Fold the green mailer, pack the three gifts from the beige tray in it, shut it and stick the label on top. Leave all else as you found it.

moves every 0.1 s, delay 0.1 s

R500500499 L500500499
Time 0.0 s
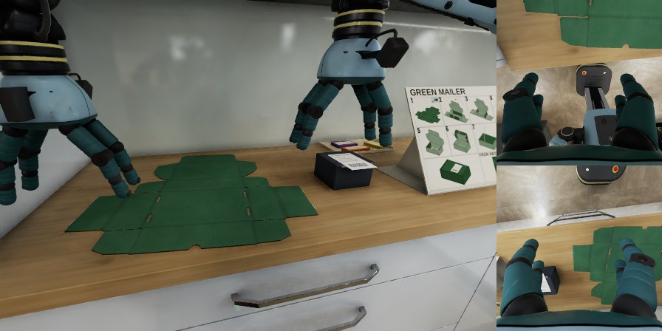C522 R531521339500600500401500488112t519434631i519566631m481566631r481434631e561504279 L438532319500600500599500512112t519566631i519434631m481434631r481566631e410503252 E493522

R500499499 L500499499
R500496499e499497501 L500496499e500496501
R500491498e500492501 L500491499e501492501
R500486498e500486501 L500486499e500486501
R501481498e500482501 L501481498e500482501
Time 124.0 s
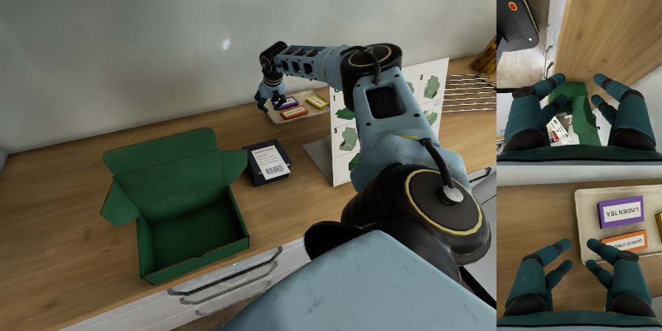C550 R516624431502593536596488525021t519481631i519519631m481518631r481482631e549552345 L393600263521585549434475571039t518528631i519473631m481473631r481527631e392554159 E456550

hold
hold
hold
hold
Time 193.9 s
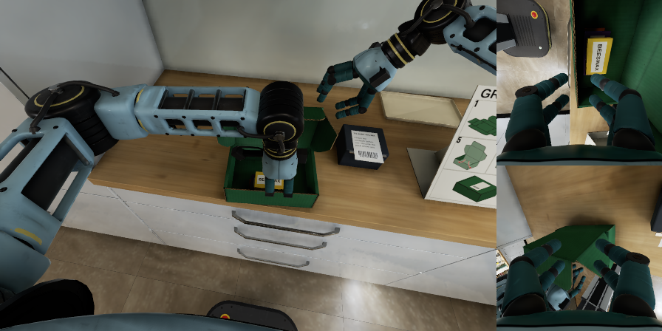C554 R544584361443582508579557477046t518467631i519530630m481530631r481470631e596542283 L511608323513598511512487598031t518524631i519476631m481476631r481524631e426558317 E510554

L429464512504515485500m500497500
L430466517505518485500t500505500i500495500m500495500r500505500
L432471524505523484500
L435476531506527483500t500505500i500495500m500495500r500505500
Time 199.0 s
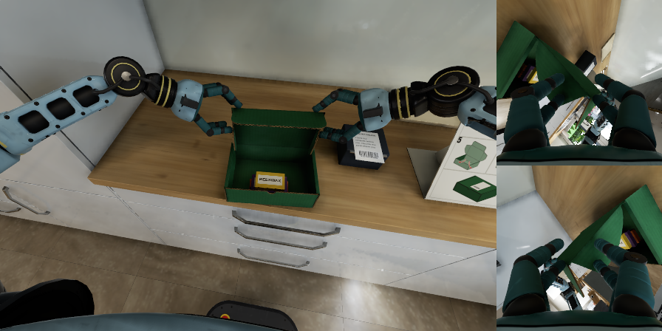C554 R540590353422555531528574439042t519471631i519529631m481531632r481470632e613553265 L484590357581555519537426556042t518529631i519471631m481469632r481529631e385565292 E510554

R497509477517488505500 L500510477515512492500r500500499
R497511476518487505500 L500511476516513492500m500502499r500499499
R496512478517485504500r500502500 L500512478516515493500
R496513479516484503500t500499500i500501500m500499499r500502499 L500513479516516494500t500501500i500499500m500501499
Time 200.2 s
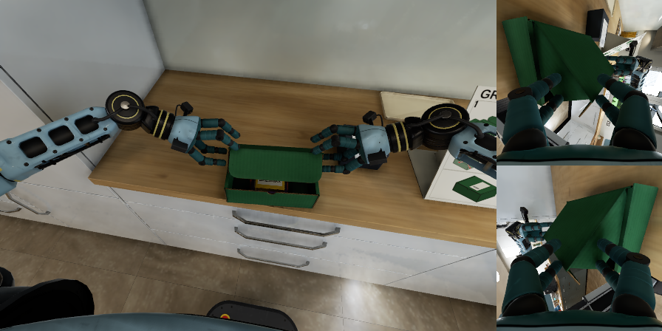C554 R539602336416553512553585494051t519467631i519533631m481534631r481464631e615561260 L483602340585553499553415498051t518533631i519467631m481466631r481535631e382570286 E510554

R503502498502495485500r500502500 L498502498504504514500
hold
L499500500501500503500r500498500
Rr500506500
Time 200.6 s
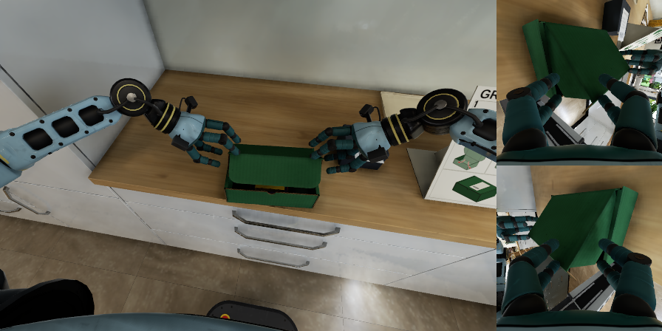C554 R540603335427567509568574500055t519464631i519535631m481536631r481461631e615557263 L481603339574567498567426490054t518535631i519465631m481464631r481539631e384569289 E510554

Rm500499500 L500500500r500497500
Rr500507500 Lr500496500
Rr500508500 L498500500t500503500i500497500m500497500r500498500
L493499501498498499500
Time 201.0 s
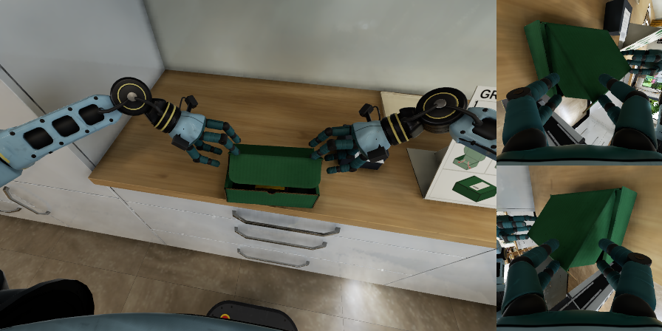C554 R540603335427568508568573500055t519464631i519535631m481536631r481461631e614557263 L481603340573568498567427489054t518535631i519465631m481464631r481538631e384569289 E510554

Rr500509500 L489498502497496499500t500505500i500495500m500495500r500501500
Rr500509500 L487498502496495499500r500502500
Rr500510500 L487495501494493500500t500505500i500495500m500495500r500505500
Rr500510500 L487492500491489501500
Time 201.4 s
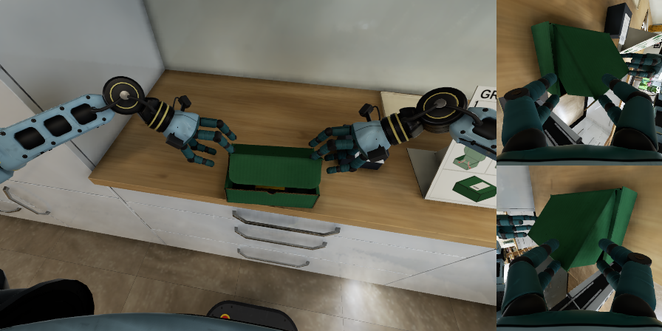C554 R540603335427568508568573500055t519464631i519535631m481536631r481462631e615557263 L478603340574567498567426495063t518540631i519460631m481460631r481539631e383568287 E510554

Rr500510500 L489487498486483502500r500503500
Rr500510500 L494482495481476504500
L499477491478472505500t500499500i500501500m500501500r500499500
L503475489477470507500
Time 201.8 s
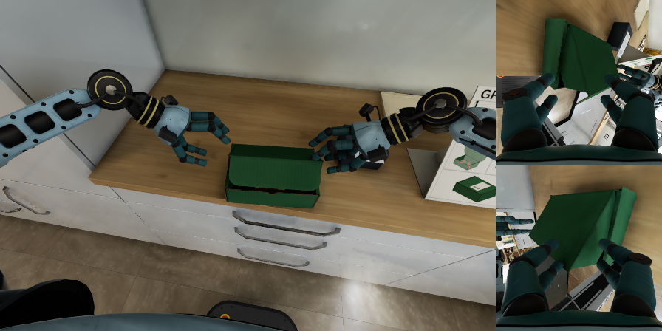C554 R540603335427568508568573500055t519464631i519535631m481536631r481467631e615557262 L474598340572569503567430523069t518543631i519457631m481457631r481543631e380564285 E510554

R500500498r500505499 L507475488476469508500t500497500i500504500m500504500r500495500
Rr500504499 L511477489476469510500t500492499i500512499m500512499r500487499
Rr500503499 L517481491477470512500t500494500i500510500m500511500r500489500e519495528
R501500499501500500500r500502499 L523485492478471515500t500498500i500503500m500503500r500497500e529494538
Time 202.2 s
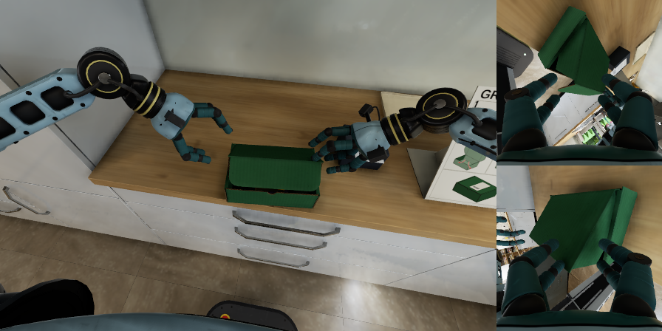C554 R540603335427568509568573500055t519464631i519535631m481536631r481468631e615557263 L477590336562578507557449564057t518537631i519464631m481464631r481536631e381561287 E510554

Rr500501500 L530491493479472518500t500507500i500492500m500492500r500509500e542494547
Rr500501500 L536496495479474521500t500508500i500489500m500488500r500512500e555493552
Rr500500499 L540501497482478523500t500509500i500489500m500489500r500512500e562491550
L539504498485483522500i500492500m500492500r500508500e566489543
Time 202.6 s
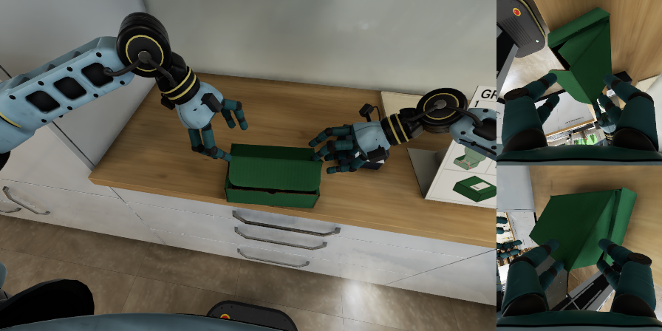C554 R540603335427568509568573500055t519464631i519535631m481536631r481467631e615557262 L486588334542591502539480590067t518543631i519459631m481459631r481541631e393559301 E510554

Rr500499500 L538507498487486521500t500506500i500493500m500493500r500507500e565489534
L538509498487486521500i500495500e570488528
Rr500499501 L540512498488486522500i500496500m500496500r500504500
L541516497490486522500
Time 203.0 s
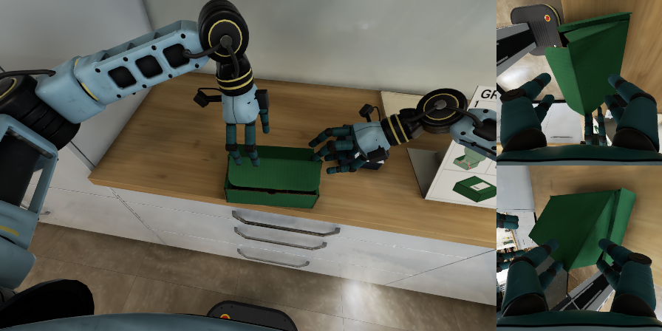C554 R540603335427568509568573500055t519464631i519535631m481536631r481466631e614557262 L499590334517598490524505597081t518549631i519452631m481451631r481548631e416555314 E510554

Rr500499500 L535517496493488518500t500496500i500505500m500505500r500495500
Rr500499500 L522516495498492511500t500491500i500514500m500514500r500485500
Rr500499500 L509512495503496505500t500495501i500507501m500507501r500493501
L500510495505499501500t500482499i500525498m500525498r500475498
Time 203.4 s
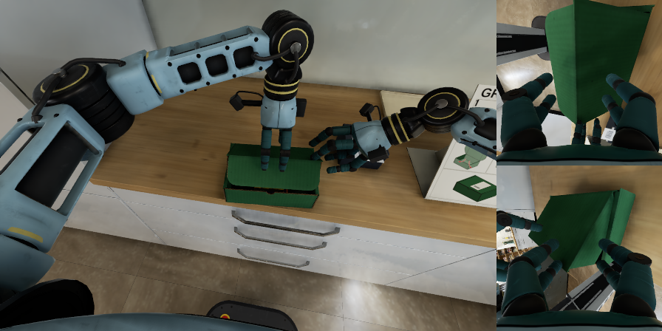C554 R539603335427568509568573500055t519464631i519535631m481536631r481464631e614557262 L510596333499599483509517598070t518544631i519458631m481458631r481542631e437553318 E510554

L498507495504500499500t500502500i500496500m500496500r500505500
hold
R499500499 Lr500513500
hold
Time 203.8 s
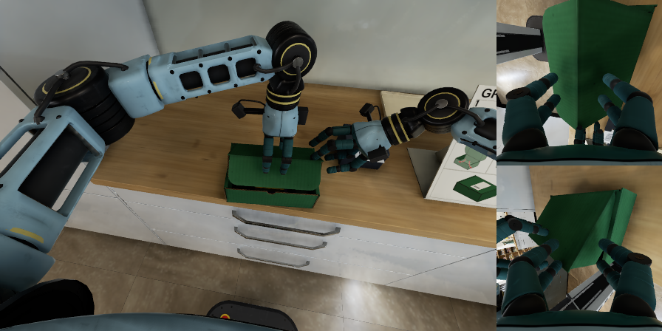C554 R540603335427568509568573500055t519464631i519535631m481536631r481464631e614557262 L510598332499599488508512599067t518543631i519460632m481459632r481541632e438553318 E510554

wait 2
L498500499
hold
L498500499
L497500500
hold
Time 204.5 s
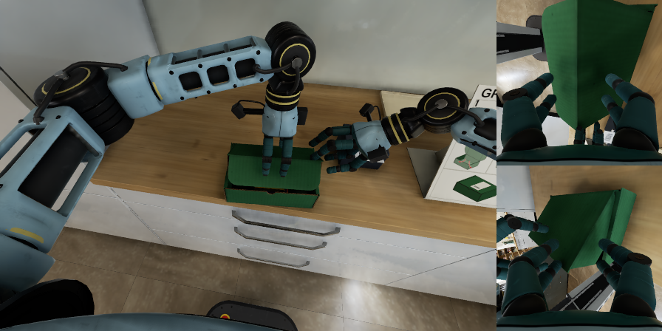C554 R540603335427568509568573500055t519464631i519535631m481536631r481464631e614557262 L510598332499599488508512599073t518545631i519456631m481456631r481544631e437554318 E510554

Rr500501500
L498500499
hold
hold
L499502498502500500500t500497500i500504500m500504500r500496500
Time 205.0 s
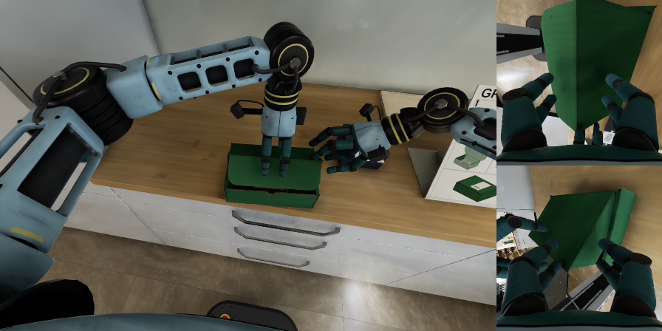C554 R539603335427568509568573500055t519464631i519535631m481536631r481464631e614557262 L509599332499599488508512599073t518545631i519456631m481456631r481544631e437554318 E510554

L498505497t500488500i500518499m500518499r500482499
L498507496503499500500t500495500i500504500m500504500r500495500
L497508496503499500500t500496500i500506500m500506500r500494500
Rr500502500 L498508496505499499500i500498500m500498500r500502500
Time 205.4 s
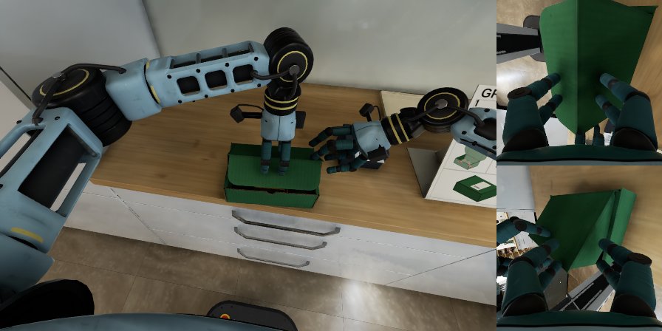C554 R539603335427568509568573500055t519464631i519535631m481536631r481464631e614557262 L509601332499600490508510599056t518537631i519465631m481465631r481535631e436554318 E510554

L498507497508500499500t500496500i500502500m500502500r500498500
L498507498513500499500t500494500i500510499m500510499r500490499
Rr500500499 L498507499517500499500t500494499
Rr500499500 L499506500519500498500t500494499i500510499m500510499r500490499
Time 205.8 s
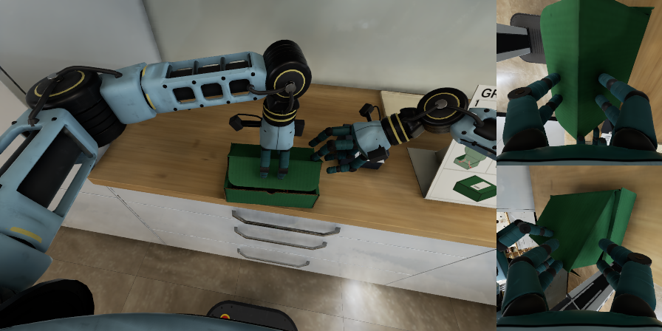C554 R539603335427568509568573500055t519464631i519535631m481536631r481465631e614557262 L509603331500600502508498600050t518534631i519467631m481467631r481533631e434555318 E510554

R499499499t500498500i500503500m500503501r500496500 L499505501518500498500t500495499i500507499r500491499
R503498499498502500500 L499504502516500499500
R509498499496504501500t500496500i500505500m500504500r500495500 L499503502515500499500
R515496499494507501500 L499503503514500499500i500504499m500504499
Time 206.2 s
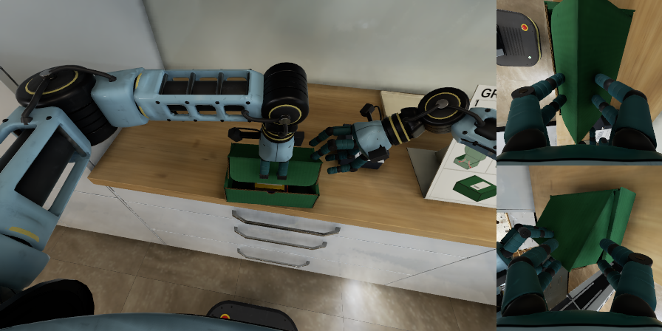C554 R540603335427568509568573499059t519463631i519537631m481538631r481463631e614557262 L509605333502597523507477597040t518529630i519473631m481472631r481527631e432554318 E510554

R519495499491510501500t500499500i500501500m500500499r500499500 L499503503514500499500
R520493500486514501500t500501500i500499500m500499500r500501500 L499503503514500499500
R521493500482517500500t500504500i500496500m500496500r500504500e503490495 L499503502513500499500
R520492499481518500500t500508499i500486499m500487499r500514499 L499502502509500499500
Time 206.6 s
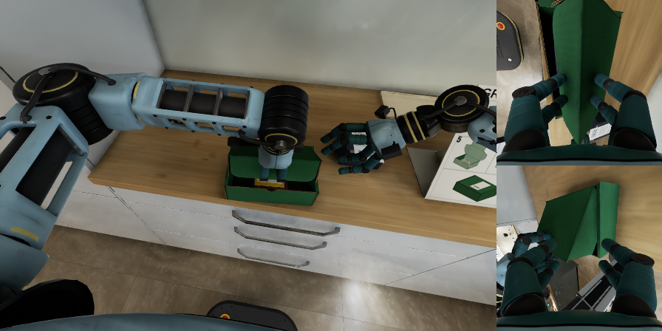C554 R547601335427568510565573481062t519461631i519539631m481539631r481461631e616556259 L509605334503592539507461592037t518529630i519475630m481475630r481526630e431553318 E510554

R518492499482517500500t500504500i500496500m500495500r500504500 L499502500506500500500r500498499
R516493499482516499500t500505499i500492499m500492499r500508499 L498508496510500500500t500495500i500506500m500506500r500493499
R514493499483515499500t500515497i500481495m500480495r500520495 L498516492516500499500
R513494499484515499500t500505499i500493499m500493499r500507499 L498522489520500499500
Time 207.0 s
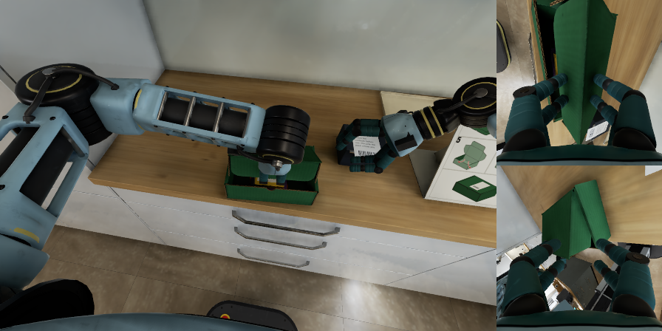C554 R554599335429570510558565452046t519468631i519530631m481530630r481470630e617553257 L509607334503587549507451587033t518526630i519477630m481476630r481525630e432553318 E510554

R512493499485514499500t500512498i500482496m500483496r500518496 L498523488519500498500i500504499
R512493499485514500500t500497502i500506503m500507503r500493503 L498516491513500499500m500504499
R512494499484514500500i500504502m500505502r500496502 L499508495507500499500
R512494499484514500500t500498502m500507503r500492503 Lr500493498
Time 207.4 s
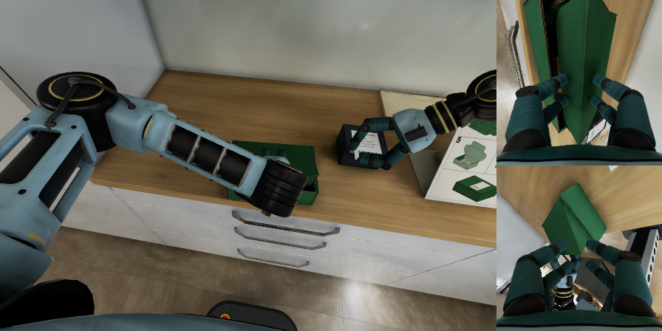C554 R559597335431572508548554431026t519477630i519519630m481519629r481481629e617551256 L509614331505575565505434575030t518525631i519479630m481477630r481524631e435556318 E510554

R512494499485513499500t500503500i500500501m500500501r500500501 Li500502499
R512493499485513499500t500508498i500488497m500489497r500511497
R511494499486513499500t500503500i500498500m500498500r500502500
R507495499490509499500t500510497i500486495m500486495r500514495
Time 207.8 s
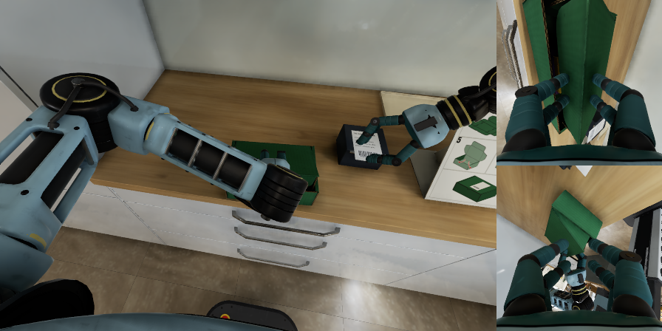C554 R563595335433574506536540415023t519479630i519518630m481519630r481481630e617550256 L509614331505575566505433574031t518525631i519479630m481477630r481524630e435557318 E510554

Rt500498501i500505501m500504501r500496501
Li500502500
Rm500508503
R499499499500500500500
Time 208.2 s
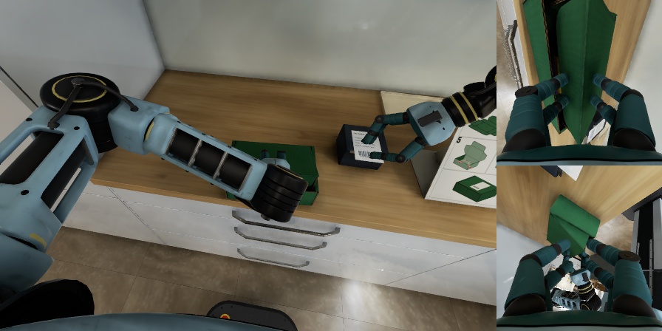C554 R565594335433574505531534411024t519479631i519519630m481519630r481481630e617549257 L509614331505575566505433574031t518525631i519478630m481477630r481524630e436557318 E510554

Rr500498501
L498500498496500501500t500499500i500501500m500502500r500497500
L498499497489501501500t499500500i500500499m500499500r500499500
L498499497483501502500t500502500i500498500m500498500r500502500
L498498497479501502500
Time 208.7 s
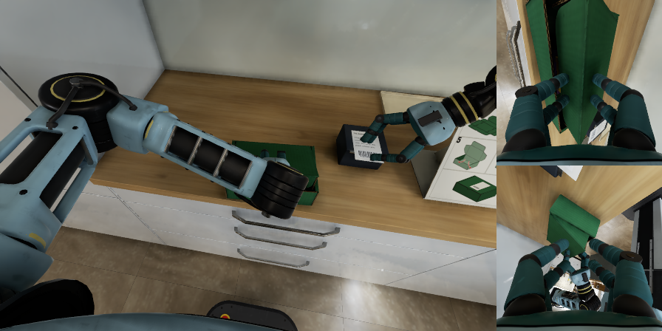C554 R565594335433574505531533411027t519478631i519522631m481522631r481478631e617549257 L509614330504578563506437578032t518526631i519478630m481477631r481526631e435556318 E510554

L498498497478501502500t500501500i500499500
L498498498478500501500t500502500i500498500m500498500r500501500
L499500497477500501500t500504500i500494500m500495500r500503500
L499502497476500501500t501504500i500494501m500494501r500503500
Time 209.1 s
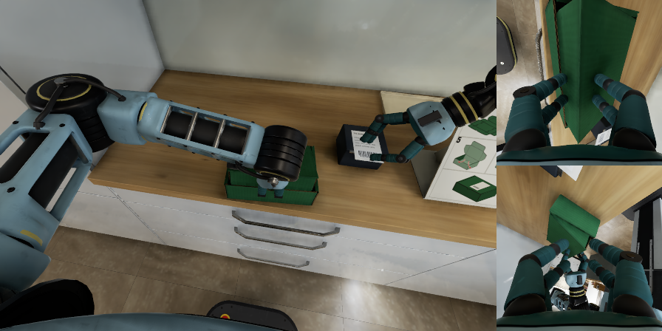C554 R565594335433574505531534411027t519478631i519522631m481522631r481478631e617549257 L509613329503591541508459591037t518529631i519475630m481475630r481529631e432557318 E510554

L498504498474501502500t501505500i500494501m500495500r500503500
L498506499474500502500m500496500r500503500
L499509500474500502500t500504500i500496500m500497500r500503500
L499512500474500502500t500501500i500497500r500503500
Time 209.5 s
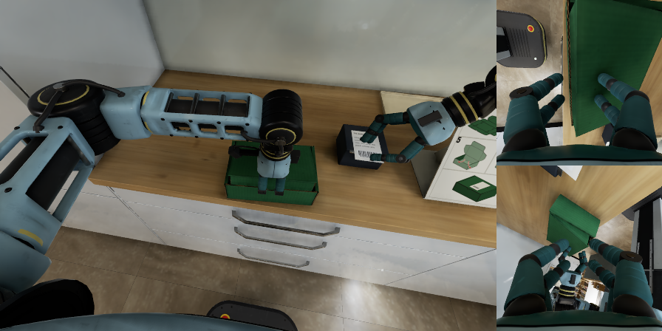C554 R565594335433574505531534411027t519478631i519522631m481522631r481478631e617549257 L509615328501599512509488599049t519534631i519469631m481469631r481533631e431559318 E510554

L499512500478500502500t500499500m500498500
L499508500487500501500t500498500
L499497499i500502500m500501500r500499500
L499482498t500494500i500509499m500509499r500490499
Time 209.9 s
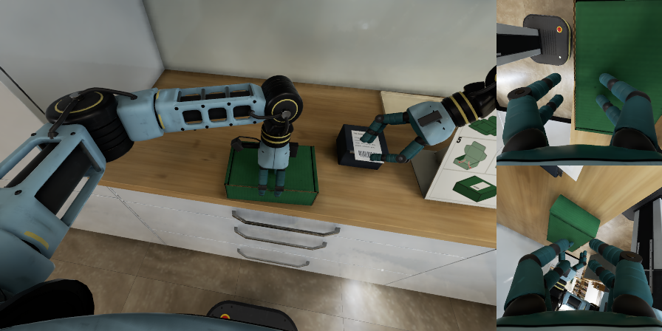C554 R565594335433574505531533411027t519478631i519522631m481522631r481478631e617549256 L509618328498599486509514599053t519536631i519467631m481467631r481535631e435563317 E510554

L494475501501500498500t500485497i500524494m500525494r500475495
L487478504503500495500t500473492i500539484m500540484r500460485
L480485507504500492500t500498500i500501500m500502500r500498500
R498500499 L477490508505499490500t500508503i500485505m500484505r500514504
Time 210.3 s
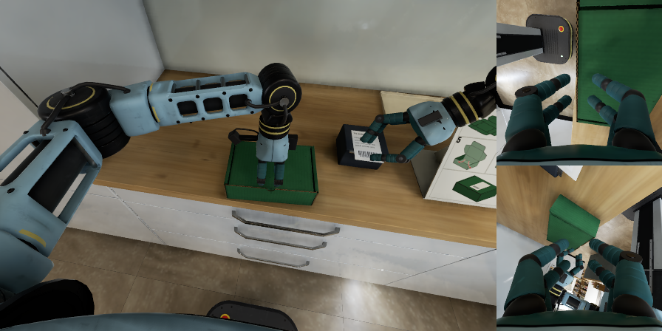C554 R565594335433574505531534411027t519478631i519522631m481522631r481478631e617549257 L507612328501599486509514599017t519520628i519487626m481487626r481514627e432560317 E510554

L476491509506499489500t500511505i500480508m500480508r500518507
L476491509506500490500m500489503
L476490509506500490500t500498500i500503500m500504500r500497500
L476490509505500490500t500489497i500517495m500518495r500483495
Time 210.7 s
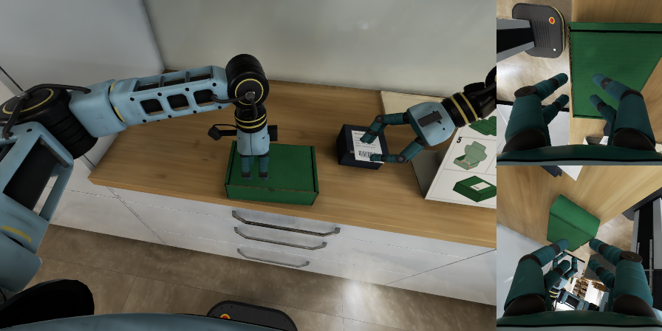C554 R565594335433574505531533411027t519478631i519522631m481522631r481478631e617550256 L500609332513599493510506599034t519526631i519476631m481475631r481525631e419560315 E510554

L476491510505500489500t500497499i500503499m500503499r500497499
L476491511505500489500t500488497i500516495m500515495r500484495
L475491512504499488500t500499501i500497502m500497502r500503502
L475490514503499488500t500495499i500508498m500508498r500492498
